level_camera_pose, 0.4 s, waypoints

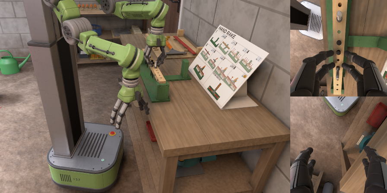R -36 565 737, 0 100 0, 75 0 66, 126, tips 18 -74 147, 18 74 147, -18 74 147, -18 -74 147. L 66 481 1077, -2 100 -3, 98 2 21, 25, tips 19 21 146, 18 -20 146, -18 -16 146, -18 16 146. Base. Camera 1399, 2 54 84, 100 -4 0
R491641434500600500575500566126t500500500i500500500m500500500r500500500 L516620519498600497598502521025t500500500i500500500m500500500r500500500 B500500500

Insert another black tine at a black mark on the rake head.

L517614520498600497597502523022t500498499i500501500m500501499r500498499
